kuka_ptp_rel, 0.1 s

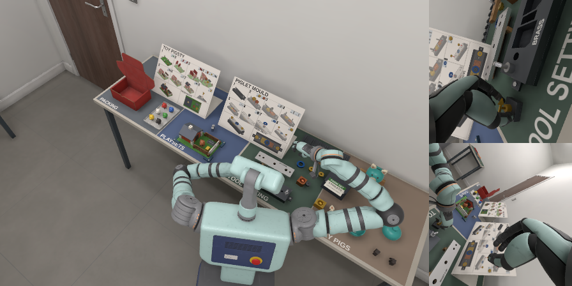R joints 95 110 -28 135 131 -68 31, 400 -195 332, 42 5 -91, 58 76 30, 14, tips 13 26 104, 18 52 105, 3 53 105. L joints 69 31 -52 126 72 -127 78, 472 18 26, 24 27 -93, -74 68 0, 11, tips 13 -23 104, 13 -56 105, 5 -37 63. Torso joints 132. Base. Camera -425 75 1420, 60 6 -80, 13 -99 2

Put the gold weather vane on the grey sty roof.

R: GRIP(13.3)
L: PTP_REL {A1 0.00, A2 0.01, A3 0.00, A4 -0.03, A5 -0.02, A6 0.05, A7 -0.04}
L: GRIP(5.5)
